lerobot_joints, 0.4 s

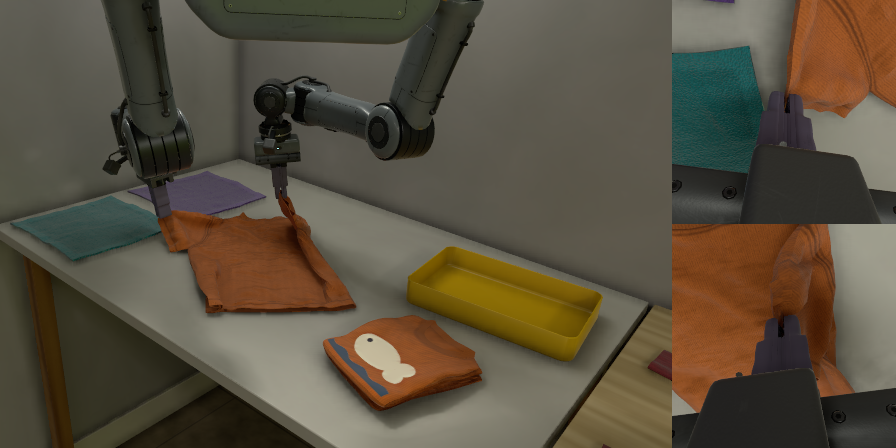R joints 9 -6 -21 82 -52 -100 79, 405 -37 114, -1 -11 -99, -8 -99 11, 3. L joints 3 -9 14 85 -18 -89 -62, 435 216 63, -2 -17 -98, -92 -38 8, 2. Torso joints 615. Base. Camera -877 160 612, 89 -23 -40, -22 -97 6
{"right_j1.pos": 9.3, "right_j2.pos": -6.5, "right_j3.pos": -21.2, "right_j4.pos": 82.2, "right_j5.pos": -52.1, "right_j6.pos": -100.1, "right_j7.pos": 78.8, "right_grip.pos": 3, "left_j1.pos": 2.8, "left_j2.pos": -8.7, "left_j3.pos": 13.6, "left_j4.pos": 84.8, "left_j5.pos": -17.8, "left_j6.pos": -88.7, "left_j7.pos": -62.2, "left_grip.pos": 3, "t1.pos": 615.1, "forward.pos": 0.0, "left.pos": 0.0, "turn_left.pos": 0.0}

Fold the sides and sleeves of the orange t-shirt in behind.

{"right_j1.pos": 17.0, "right_j2.pos": -6.1, "right_j3.pos": -32.8, "right_j4.pos": 69.0, "right_j5.pos": -50.1, "right_j6.pos": -93.4, "right_j7.pos": 87.9, "right_grip.pos": 0, "left_j1.pos": 2.9, "left_j2.pos": -8.7, "left_j3.pos": 13.7, "left_j4.pos": 84.6, "left_j5.pos": -17.8, "left_j6.pos": -88.6, "left_j7.pos": -62.3, "left_grip.pos": 5, "t1.pos": 615.6, "forward.pos": 0.0, "left.pos": 0.0, "turn_left.pos": 0.0}
